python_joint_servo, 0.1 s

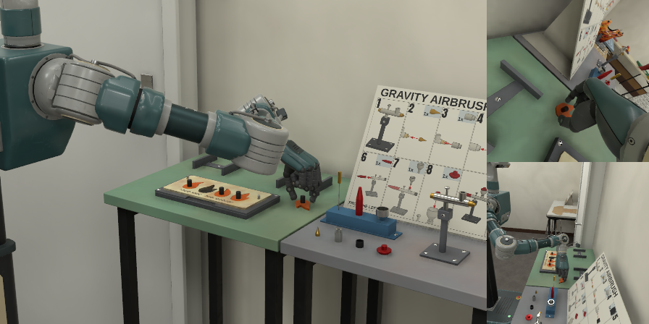R joints 63 44 -73 89 36 -106 114, 586 -294 22, 1 -4 -100, 24 -97 4, 18, tips 15 24 124, 15 70 126, 7 43 74, -10 40 66, -21 39 60. Torso joints 705. Base. Camera -880 -1312 683, 74 60 -31, 63 -78 0
arm.servo_j([1.102, 0.768, -1.268, 1.552, 0.622, -1.843, 1.996])
arm.gripper.move(0.018)
arm.move_thumb(0.015, 0.024, 0.124)
arm.move_index(0.015, 0.070, 0.126)
arm.move_middle(0.007, 0.043, 0.074)
arm.move_ring(-0.010, 0.040, 0.066)
arm.move_little(-0.021, 0.039, 0.060)
torso.move(0.705)
base.move(0.000, 0.000, 0.000)

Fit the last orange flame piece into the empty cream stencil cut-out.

arm.gripper.move(0.009)
arm.move_thumb(0.015, 0.029, 0.124)
arm.move_index(0.015, 0.063, 0.126)
arm.move_ring(-0.010, 0.041, 0.066)
